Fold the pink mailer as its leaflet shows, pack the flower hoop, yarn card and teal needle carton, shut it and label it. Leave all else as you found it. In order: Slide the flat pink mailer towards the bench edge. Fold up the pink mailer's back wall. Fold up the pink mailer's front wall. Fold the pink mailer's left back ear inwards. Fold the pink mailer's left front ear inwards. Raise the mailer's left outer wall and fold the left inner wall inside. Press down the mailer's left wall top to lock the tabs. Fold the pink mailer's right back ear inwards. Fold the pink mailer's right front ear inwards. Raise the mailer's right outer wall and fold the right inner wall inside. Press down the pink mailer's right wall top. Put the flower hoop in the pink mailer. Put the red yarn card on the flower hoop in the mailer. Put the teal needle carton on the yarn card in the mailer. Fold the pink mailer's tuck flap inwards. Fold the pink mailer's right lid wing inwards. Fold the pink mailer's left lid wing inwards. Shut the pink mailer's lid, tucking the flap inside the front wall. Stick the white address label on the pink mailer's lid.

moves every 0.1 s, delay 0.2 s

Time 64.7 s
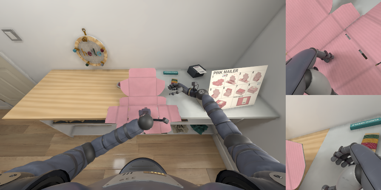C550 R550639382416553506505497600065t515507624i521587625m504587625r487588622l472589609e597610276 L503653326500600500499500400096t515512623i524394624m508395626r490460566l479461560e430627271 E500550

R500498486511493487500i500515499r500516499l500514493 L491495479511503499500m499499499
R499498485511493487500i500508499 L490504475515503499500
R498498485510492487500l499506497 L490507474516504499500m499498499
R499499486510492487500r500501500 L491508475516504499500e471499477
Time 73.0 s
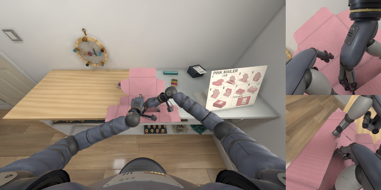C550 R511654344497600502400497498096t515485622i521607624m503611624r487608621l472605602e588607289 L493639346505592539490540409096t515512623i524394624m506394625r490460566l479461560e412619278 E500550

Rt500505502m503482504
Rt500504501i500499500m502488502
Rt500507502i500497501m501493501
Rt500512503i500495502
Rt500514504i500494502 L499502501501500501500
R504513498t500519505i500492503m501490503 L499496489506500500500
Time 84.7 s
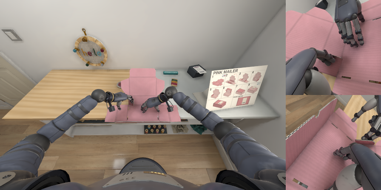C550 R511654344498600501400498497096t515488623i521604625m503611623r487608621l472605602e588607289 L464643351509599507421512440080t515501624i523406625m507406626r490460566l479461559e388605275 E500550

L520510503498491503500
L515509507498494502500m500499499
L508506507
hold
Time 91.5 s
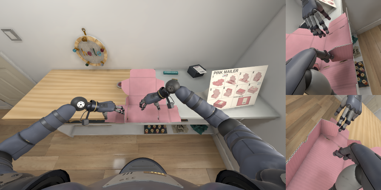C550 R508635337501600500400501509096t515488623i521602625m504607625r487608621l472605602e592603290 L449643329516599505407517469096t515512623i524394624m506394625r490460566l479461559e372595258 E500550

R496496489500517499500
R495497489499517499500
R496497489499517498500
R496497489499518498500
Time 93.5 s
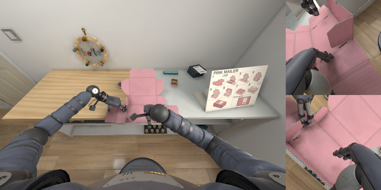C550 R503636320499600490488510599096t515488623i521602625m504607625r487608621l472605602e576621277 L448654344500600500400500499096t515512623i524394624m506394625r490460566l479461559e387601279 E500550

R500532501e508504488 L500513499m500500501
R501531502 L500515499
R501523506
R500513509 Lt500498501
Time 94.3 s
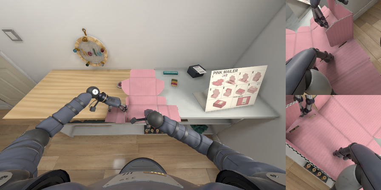C550 R503651325500600490489510599096t515487623i521602625m504607625r487608621l472605602e578622274 L448654345503600502400503499096t516513623i524394624m507394625r490460566l479461559e387602279 E500550

R500502514 L500515499t499497501
R500505513
R500508509 L499515499m498498502
R500512504t500503501
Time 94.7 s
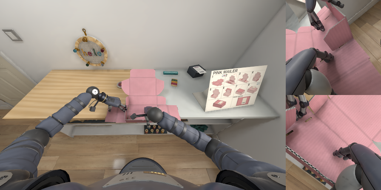C550 R503651330499600490489510599096t515485622i521602625m504607625r487608621l472605602e577621277 L448654346503600502400503499096t515513623i524394624m507394625r490460566l479461559e387602280 E500550

R500513502
R501513501 Lt499497501
R501513501497500500500m501502500
Rm501503501
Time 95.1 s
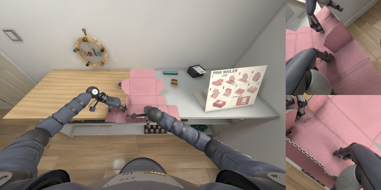C549 R503653331499600493489507599096t515488623i521602625m503605624r487608621l472605602e577622276 L448654346503600502400503499096t515513623i524394624m506394626r490460566l479461559e387602280 E500550

Lt500497501m499498501
Ri500506498m502503502
Rm502504502 L500514500
Ri500504498 L500507500
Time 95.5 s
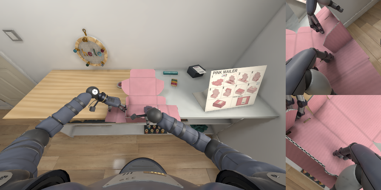C549 R503653331499600494489506599096t515488623i521604625m503605624r487608621l472605602e577622276 L448654346503600502400503499096t515512623i524394624m506394625r490460566l479461559e387602280 E500550

Rm502505502 L500497499
L497485494499499503500t501498501
Rm502507501 L493475490500497502500t501501500m501500500
Rt500499500m502509501 L492481490502492499500t501502499m501502499
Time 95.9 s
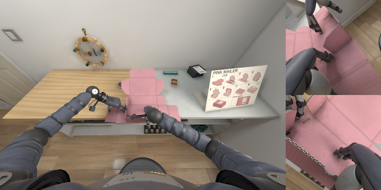C550 R502652330499600494489505599096t515488623i521603625m504603625r487608621l472605602e577622275 L447649342500600501400500498096t515510624i524394624m505392626r490460566l479461559e385600278 E500550

Rm502509501 L493492493504486496500e480491476
Rm502509501 L494498495504483495500t500501500
Rm502510500 L495499495504483494500
L495499495505483494500
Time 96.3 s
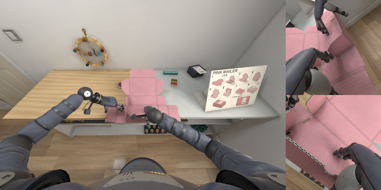C550 R503653330499600495489505599096t515486623i521602625m504604626r487608621l472605602e577622275 L445645339504600506402505480096t515512623i524394624m506394626r490460566l479461559e376596269 E500550

Rm502511499 L495499495505483495500
Rt499501500m502512499 L495499495504483495500
L495499496504484495500
Rm502512498 L495500496505484495500
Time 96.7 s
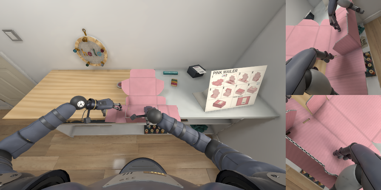C550 R503653330499600495490505599096t515487623i521602625m504604626r487608621l472605602e577622275 L443644336509598516411515456096t515512623i524394624m506394625r490460566l479461559e370593257 E500550

R501513501m502513498 L495500495505483494500
L495499496504485492500
L496500497503487489500
Rt501500500m502510499 L496501497503488487500
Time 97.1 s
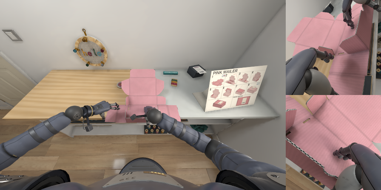C550 R503653330499600494489505599096t514488623i521602625m504611624r487608621l472605602e577622275 L441642334515595527428530437096t515512623i524394624m506394625r490460566l479461559e367590247 E500550

Rm502505500 L495500497504488487500
L495500497504488487500
Rm502503501 L496501497503488487500
Rt500499500 L496501497503488487500
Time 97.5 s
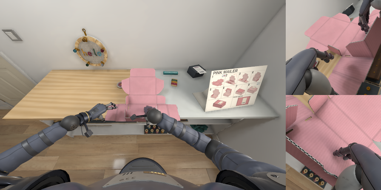C550 R503653330499600494489505599096t515488623i521602625m504612624r487608621l472605602e577622275 L439642332527590535446545428096t515512623i524394624m506394625r490460566l479461559e368592236 E500550

Rm501501501 L496500497503487487500
L496500497503487488500
Rt500501500m501500502 L496501496503488488500
Rm501499502 L496501496504488487500
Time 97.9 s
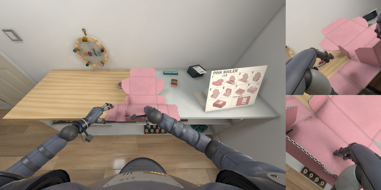C550 R502653330499600495489505599096t515486622i521602625m504612624r487608621l472605602e577622275 L438641329537580547474558423096t515512623i524394624m506394625r490460566l479461559e376601221 E500550

Rm501498502 L497501497504488487500
Rm501498502 L497501497503488487500
Rm501497502 L497500497503488487500
Rt500501500m501496502 L497500497504488487500
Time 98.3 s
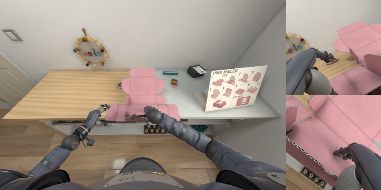C550 R503653330499600495489505599096t515487622i521602625m504611624r487608621l472605602e577622275 L437640327542570558497564424096t515512623i524394624m506394625r490460566l479461559e387608209 E500550

L497501496504488487500
Rm501495502 L497501496503487487500
Rt500501500 L498503497503488488500
Rt500502501m501494503 L499513500502493492500
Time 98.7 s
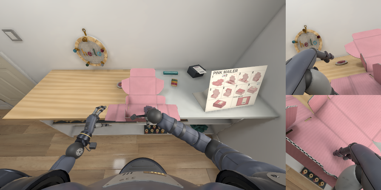C550 R503653331499600495489505599096t515488622i521602625m504610624r487608621l472605602e578622275 L435639325543558570525566430096t515512623i524394624m506394625r490460566l479461559e401613200 E500550

Rt500503501 L500525505500497497500
Rm500493503 L500528512500499499500
Rm501493503 L502524518
Rt500501500m501492503 L503515522
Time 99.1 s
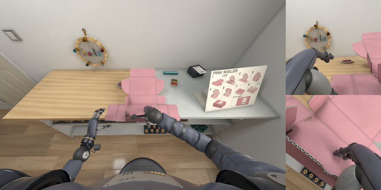C550 R503653331499600495489505599096t515490623i521603625m504610625r487608621l472605602e578622275 L435648327542553574535566433096t515512623i524394624m506394625r490460566l479461559e404616203 E500550

L502505523499500500500
Rm501492503 L500497519495498497500
Rm500491503 L498492515491497494500
Rm501491502 L497490510489496491500
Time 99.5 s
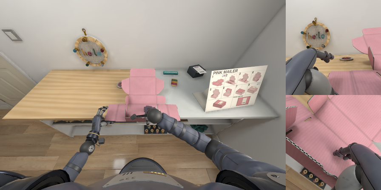C550 R503653331499600495489505599096t516491623i521603625m504609625r487608621l472605602e578622275 L436651335543554573537563432096t515512623i524394624m506394625r490460566l479461559e407621209 E500550

L496490508490496489500
Rm501490502 L497494505494497493500
Rm500489503 Lt501496502
Lt502495502
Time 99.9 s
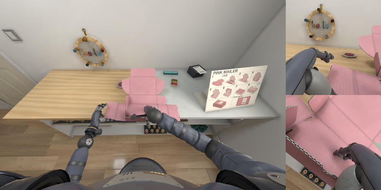C550 R502653331499600495489505599096t516491623i521603625m505609624r487608621l472605602e577622275 L434647338547557567548548426096t514515622i524394624m506394625r490460566l479461559e424627209 E500550

Rm500489503 L500500502500500500500t502494502
Rm500488503
hold
Rm500487503 Lt502495502
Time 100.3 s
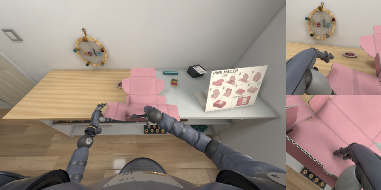C550 R502653331499600495489505599096t516491623i521603625m504609624r487608621l472605602e577622275 L434647338547558567548548426096t515513623i524394624m506394625r490460566l479461559e424627209 E500550

hold
Rm501486504
L497500503499499495500t502494502
Rm501485504 L494498504497498488500e507503503
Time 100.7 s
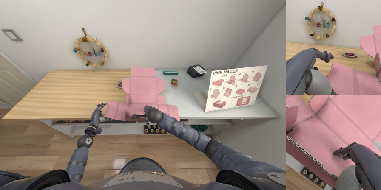C550 R502653331499600495489505599096t516491623i521603625m504609624r487608621l472605602e578622275 L434647338547558567548548426096t515513623i524394624m506394625r490460566l479461559e424627209 E500550

L491497505496497483500
Rm500484503 L491497505496497482500e499502504
L494496506495499482500e492501506
L499495509494501483500e491502510
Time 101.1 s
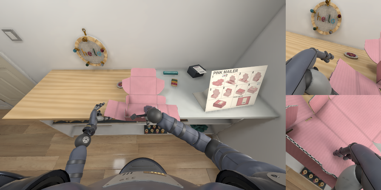C550 R502653331499600495489505599096t516491623i521603625m505609625r487608621l472605602e577622275 L431645339556549566559532426096t515511623i524394624m506394625r490460566l479461559e425627210 E500550

Rm500484503 L503494512494502483500t501498501e488502513
Rm500483503 L507495513493503483500e486501515
L508494513493504484500t501501500e490502517
L509493513493505484500t502501500
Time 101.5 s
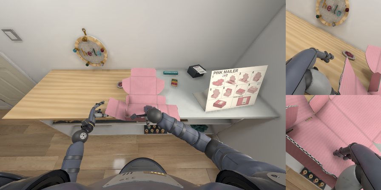C550 R502653331499600495489505599096t516491623i521603625m504609625r487608621l472605602e578622275 L433642343570538560562509422096t514509624i524394624m506394625r490460566l479461559e419628215 E500550

Rm500483503 L510494513492506484500
L511496515491507486500t503502500
Rm500482503 L512498517491508488500
L513500518490510490500t503502499
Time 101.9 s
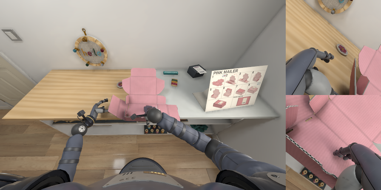C550 R502653331499600495489505599096t516491623i521603625m504608625r487608621l472605602e578622275 L438639349584525548552483416096t515510624i524394624m506394625r490460566l479461559e416629224 E500550

L514501519489512491500
L515501519489512492500t502502500
Rm500481502 L515501519489511492500
L515501519489512492500t501501500
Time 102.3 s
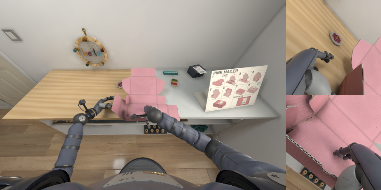C550 R503653331499600495489505599096t516491623i521603625m504608625r487608621l472605602e578622275 L444639355593520531536466413096t516512623i524394624m506394625r490460566l479461559e410629239 E500550

L516502518490512492500
L517502516491512492500t500499500
L518502513492513491500
Rm500481503 L519501510494515491500t501498501
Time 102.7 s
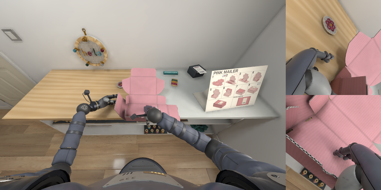C550 R503653331499600495489505599096t516491623i521603625m504607624r487608621l472605602e578622275 L452639362599508507511448415096t516514622i524394624m506394625r490460566l479461559e409627255 E500550

L519502509495515492500t501498501
L519502509495515492500
Rm500484503 L520502508495515492500t501497501
L520502508495514492500t500497501
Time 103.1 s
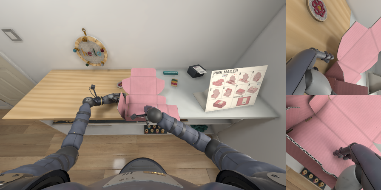C550 R503653331499600495489505599096t516491623i521603625m504605625r487608621l472605602e578622275 L461639365598494484483442421096t516513623i524394624m506394625r490460566l479461559e413623271 E500550

L515499498498509494500
Rm501485503 L509497482502501497500
L504496471505495499500
Rm500487503 L503494468505494501500
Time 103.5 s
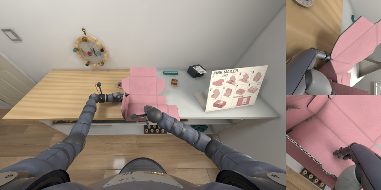C550 R502653331499600495489505599096t516491623i521603625m504605625r487608621l472605602e577622274 L465638362596486474471442424096t516511623i524394624m506394625r490460566l479461559e416622276 E500550

L504495475504494504500t499500500m500501500
L507497484503492508500
Rm500488503 L510499491503490512500t499501500m500504501
L511500494503490514500m499505501
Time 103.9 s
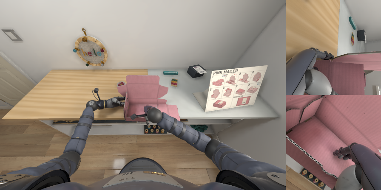C550 R503653331499600495489505599096t515491623i521603625m504604625r487608621l472605602e578622275 L467636352599494484483446417096t516511623i524394624m507390624r490460566l479461559e414628259 E500550

Rm500490503 L511502496503491514500m499506501
Rm501491503 L512504497504492515500t498500500
Rm501492502 L512506497505493516500m499505501
Rm501493502 L511509496506495516500
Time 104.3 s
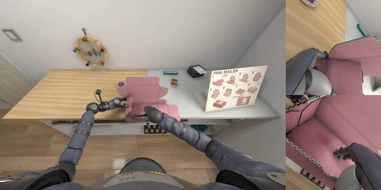C550 R503653331499600495489505599096t515491623i521604625m504603626r487608621l472605602e578622275 L471637351599516498507451413096t516512623i524393624m507393625r490460566l479461559e413629252 E500550

Rm501494502 L510512496508498515500i499503501m498504501
Rm501495502 L509515495510501514500m498503501
Rm501496502 L507514495508502511500i498506502
Rm501497502 Lm499501500
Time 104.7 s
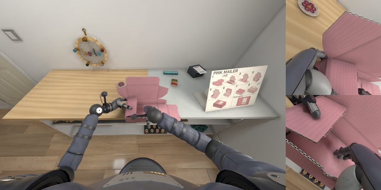C550 R503653331499600495489505599096t515491623i521604625m504603626r487608621l472605602e578622275 L473641350593537506520466408096t517512623i525390623m506395626r490460566l479461559e413629248 E500550

Rt501500500m501498502 L504506497500501501500t496501499i498508503
Lt495501499i498509503
Rm501499502 L504506498m499500500
Rm501500502 Lt494501499i498511504
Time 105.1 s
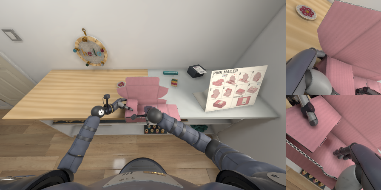C550 R503653331499600495489505599096t516491623i521604625m504603625r487608621l472605602e578622275 L473642350591541507521470407096t517512623i524391623m506395626r490460566l479461559e413629247 E500550

Rm501501502 Lt493500499m500499500
Lt494500500i498511504
Rm501502501 Lm501499500
Rm501503501 Li498513504m501499500
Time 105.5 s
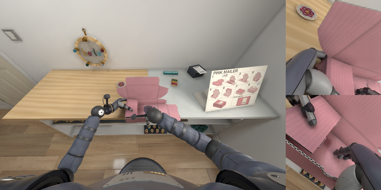C550 R503653331499600495489505599096t516491623i521604625m504603626r487608621l472605602e578622275 L473642350591541508521470407096t515513622i524391623m506395626r490460566l479461559e413629247 E500550

Rm501504501 Li498513504
Lt496498500i498513504
Rm501505501
hold
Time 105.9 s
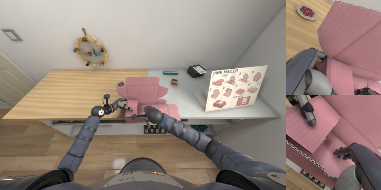C550 R503653330499600495489505599096t516491623i521604625m504604625r487608621l472605602e578622275 L473642350591541507521470407096t514514622i524393624m506394626r490460566l479461559e413629247 E500550

Rm501506501 Lt495497501
Rm501507501 Li498513504
Lt496496501
Rm501508500
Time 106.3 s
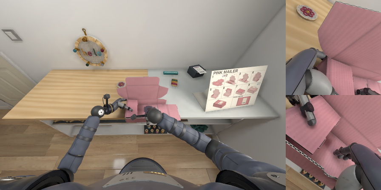C550 R503653330499600495489505599096t516491623i521604625m504604625r487608621l472605602e578622275 L473642350591541508521470407096t514514622i524393624m506394626r490460566l479461559e413629247 E500550

Rm501509500 Lt498496501
hold
Rm501510500
Lt498496501
